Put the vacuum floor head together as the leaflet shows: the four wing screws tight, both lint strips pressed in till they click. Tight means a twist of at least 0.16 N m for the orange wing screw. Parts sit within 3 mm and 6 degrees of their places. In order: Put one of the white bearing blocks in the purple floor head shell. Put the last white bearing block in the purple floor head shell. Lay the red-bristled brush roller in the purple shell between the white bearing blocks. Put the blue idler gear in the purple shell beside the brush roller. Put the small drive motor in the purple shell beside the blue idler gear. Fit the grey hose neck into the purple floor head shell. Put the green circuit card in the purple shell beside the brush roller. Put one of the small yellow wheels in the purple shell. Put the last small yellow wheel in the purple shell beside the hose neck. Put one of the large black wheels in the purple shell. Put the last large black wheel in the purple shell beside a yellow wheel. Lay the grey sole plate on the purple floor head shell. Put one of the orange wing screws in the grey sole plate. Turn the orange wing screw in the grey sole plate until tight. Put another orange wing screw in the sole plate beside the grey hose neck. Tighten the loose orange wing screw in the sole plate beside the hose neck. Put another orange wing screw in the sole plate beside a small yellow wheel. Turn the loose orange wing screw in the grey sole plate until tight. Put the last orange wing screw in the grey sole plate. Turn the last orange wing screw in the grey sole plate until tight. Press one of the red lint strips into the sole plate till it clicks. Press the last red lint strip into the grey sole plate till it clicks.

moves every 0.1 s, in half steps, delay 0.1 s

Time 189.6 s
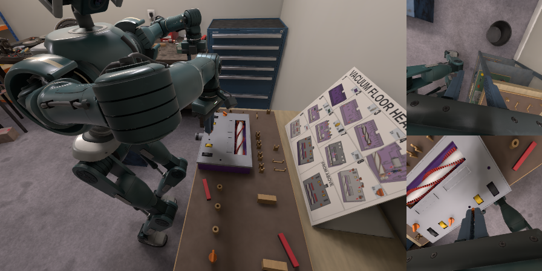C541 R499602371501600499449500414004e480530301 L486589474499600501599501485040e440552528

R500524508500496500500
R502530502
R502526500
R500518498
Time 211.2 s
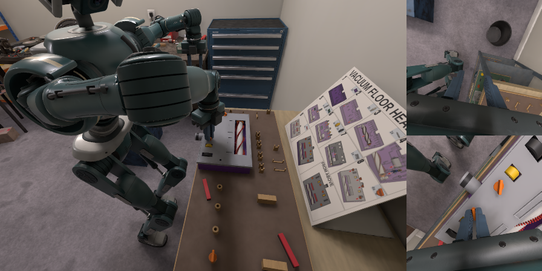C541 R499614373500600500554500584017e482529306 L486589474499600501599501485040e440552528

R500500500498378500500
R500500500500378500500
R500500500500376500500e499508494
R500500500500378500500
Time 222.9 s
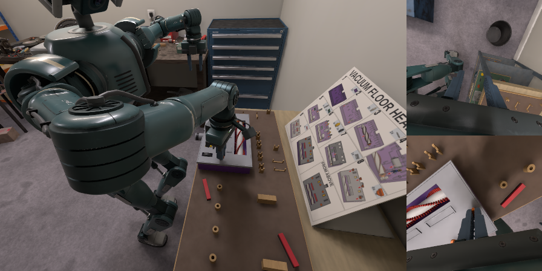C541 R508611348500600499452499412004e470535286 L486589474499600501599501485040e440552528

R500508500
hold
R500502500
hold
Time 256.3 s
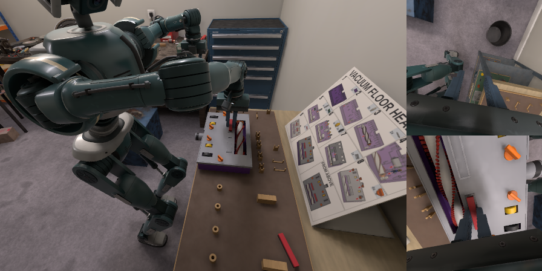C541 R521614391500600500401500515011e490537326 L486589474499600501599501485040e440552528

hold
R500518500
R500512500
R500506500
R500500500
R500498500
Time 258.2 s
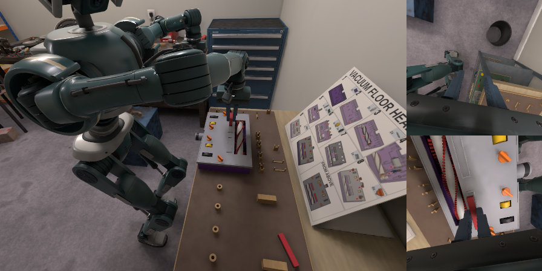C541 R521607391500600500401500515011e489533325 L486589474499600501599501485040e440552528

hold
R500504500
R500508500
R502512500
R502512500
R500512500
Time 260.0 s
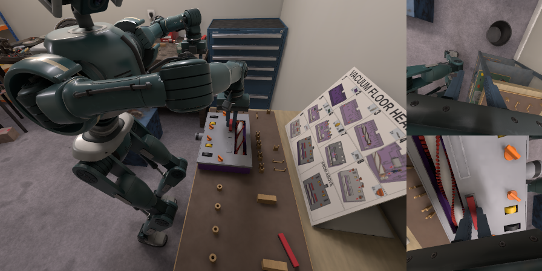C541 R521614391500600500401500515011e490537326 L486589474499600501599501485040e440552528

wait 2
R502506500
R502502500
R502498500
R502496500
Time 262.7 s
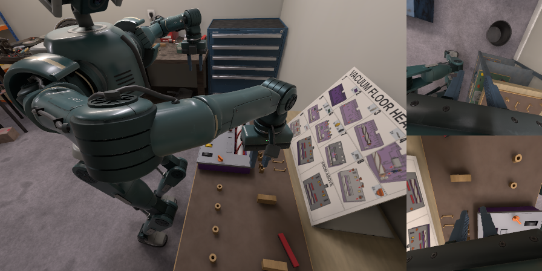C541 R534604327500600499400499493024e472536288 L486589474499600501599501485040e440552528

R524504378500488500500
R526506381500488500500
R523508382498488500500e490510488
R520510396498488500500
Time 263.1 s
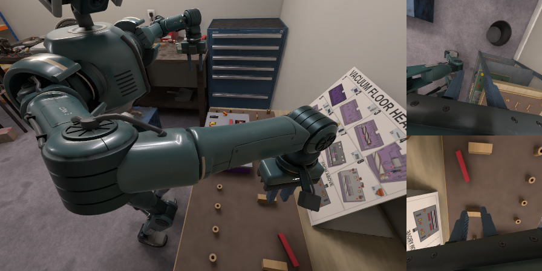C541 R540606301499600499401499484024e468539283 L486589474499600501599501485040e440552528

R519510410498490500500
R514514435500494500500
R509514459500496500500
R504508480
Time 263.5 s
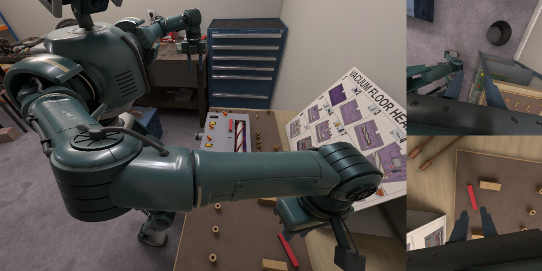C541 R543608286499600499402499479024e469542283 L486589474499600501599501485040e440552528

hold
R502500500
hold
hold
R500516500
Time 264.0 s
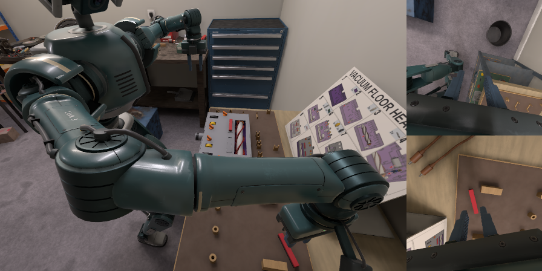C541 R543608286499600499402499479024e469542283 L486589474499600501599501485040e440552528

R502532500500500498500
R502546500
R500548500
R500548500
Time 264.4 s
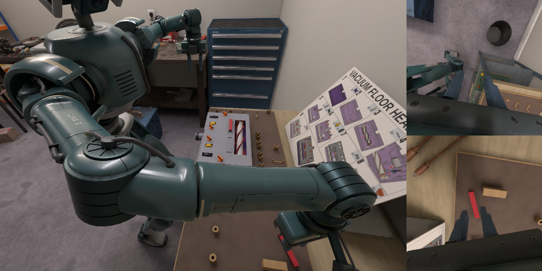C541 R543616286500600499402500479024e469545283 L486589474499600501599501485040e440552528

R500542498498502500500
R500532500
R500522500500500500476
R500512500
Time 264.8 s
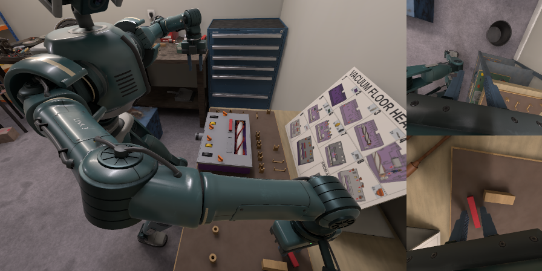C541 R543624286500600498402499479024e470550284 L486589474499600501599501485040e440552528

hold
hold
R500500500
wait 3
R500488500
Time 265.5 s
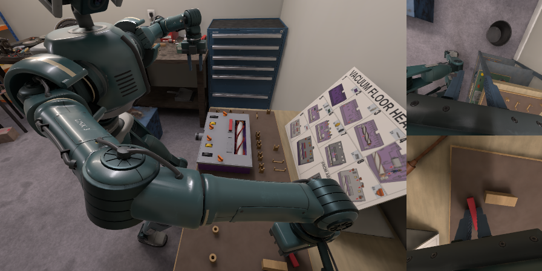C541 R543625286500600498402499479011e470550284 L486589474499600501599501485040e440552528

R500472500
R500454500
R500442502
R500436500
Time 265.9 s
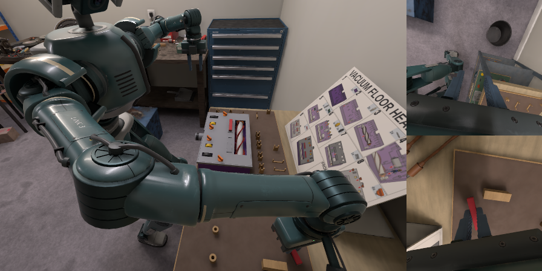C541 R543616286500600498402500479011e469546283 L486589474499600501599501485040e440552528

R499440504
R494456519500502500500
R486474538500506500500e491474494
R478484563500508500500
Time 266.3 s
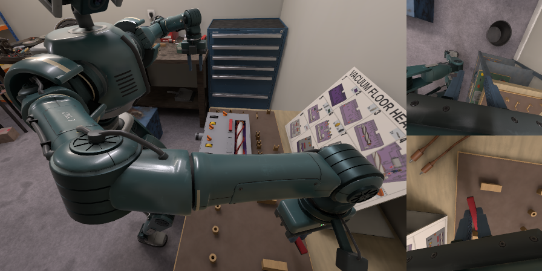C541 R542606290500600498402500481011e468541282 L486589474499600501599501485040e440552528

R474488582502510500500
R468490600502512502500
R464490609502514502500
R463492615500516500500
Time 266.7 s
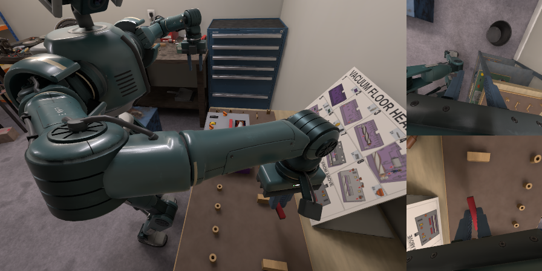C541 R535604310500600499401500490011e467537282 L486589474499600501599501485040e440552528

R463494617500516500500
R463498615502514500500e519482525
R463500615502514500500e526482532
R463502615502516500500e530484539
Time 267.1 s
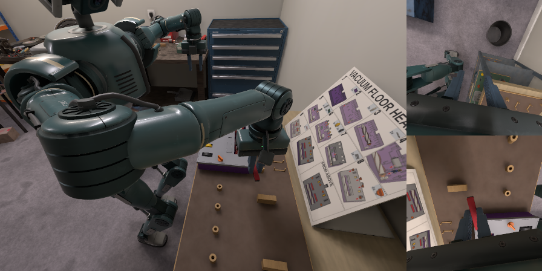C541 R527603334500600499400500501011e471533287 L486589474499600501599501485040e440552528

R464504611502516500500
R465506605502514500500
R470506594500512500500
R476510575500510500500
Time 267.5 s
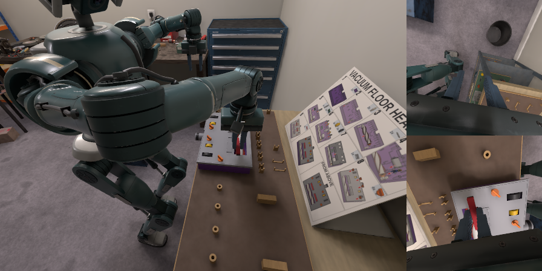C541 R520605356500600499401500511011e477531297 L486589474499600501599501485040e440552528

R482512557502506500500
R489514534502504500500
R494518519
R498522508
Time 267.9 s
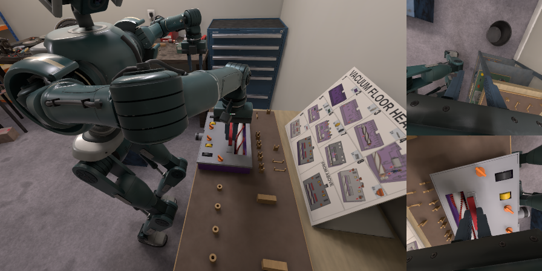C541 R517608365500600500401500515011e481532302 L486589474499600501599501485040e440552528

R499524504
R500522500
R500516500
hold
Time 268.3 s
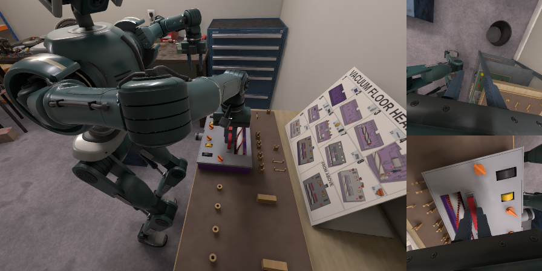C541 R517612365500600500401500515011e482535302 L486589474499600501599501485040e440552528

hold
hold
R500502498500502500500
R501506496
R501508496
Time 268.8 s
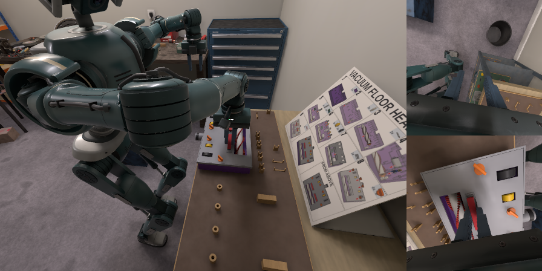C541 R517613365500600500401500515011e482535302 L486589474499600501599501485040e440552528

R500508498
R500508500
R500508500
R500510500
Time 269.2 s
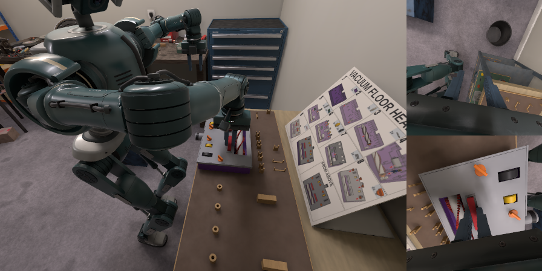C541 R517614365500600500401500515011e482536302 L486589474499600501599501485040e440552528

R500512500
hold
R500514500
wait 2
R500508500
R500502500
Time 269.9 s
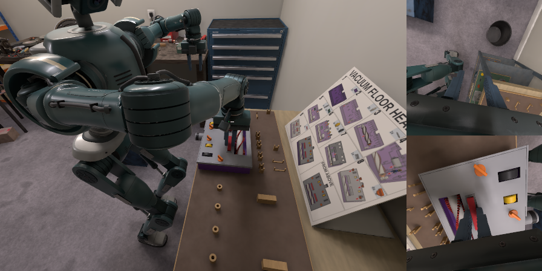C541 R517614365500600500401500515011e482536302 L486589474499600501599501485040e440552528

R500500500
R500496500
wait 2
R500498500500500500515
R500500500500500500508
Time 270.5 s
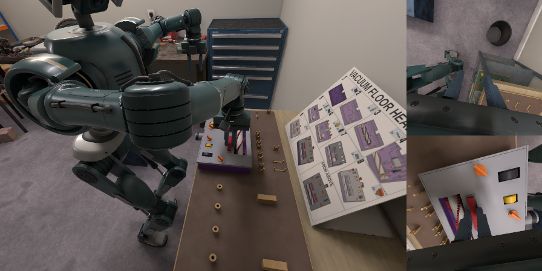C541 R517614365500600500401500515012e482536302 L486589474499600501599501486040e440552528

R500496500
R500490500
R500478500e496484499
R498472498e493478496
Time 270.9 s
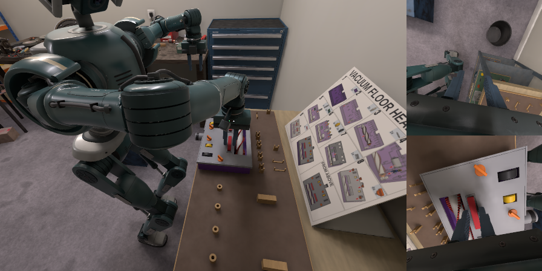C541 R517613365500600500401500515019e482535302 L486589474499600501599501485040e440552528

R498472483
R496474462500500500521
R495466436
R493458417
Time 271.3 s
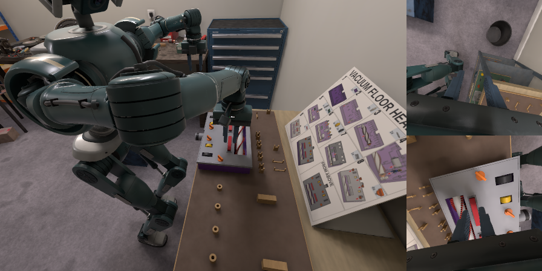C541 R516606359500600500401500516019e477531296 L486589474499600501599501485040e440552528

R493448400
R492444394
R493448400e438488444
R493458417e448488458
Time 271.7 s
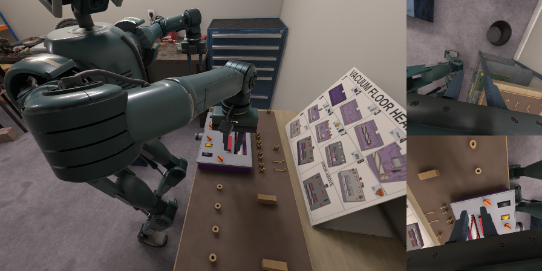C541 R515595339500600500401500516033e464528282 L486589474499600501599501485040e440552528

R495470438
R497480458
R498488479
hold
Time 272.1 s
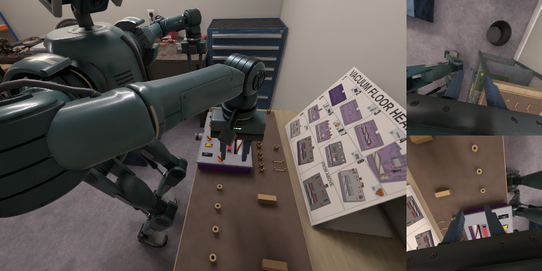C541 R514590327500600500401500516040e458528278 L486589474499600501599501485040e440552528

hold
hold
hold
hold
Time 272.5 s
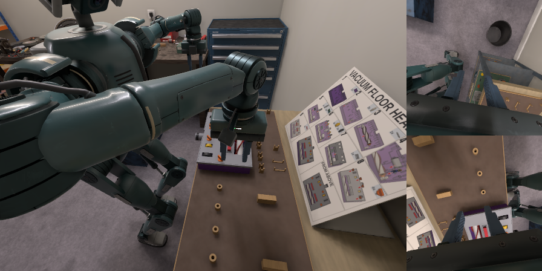C541 R514589327500600500401500516040e457528277 L486589474499600501599501485040e440552528

hold
hold
hold
hold
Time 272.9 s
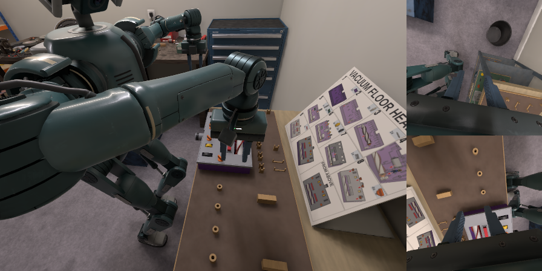C541 R514589327500600500401500516040e457528277 L486589474499600501599501485040e440552528

done
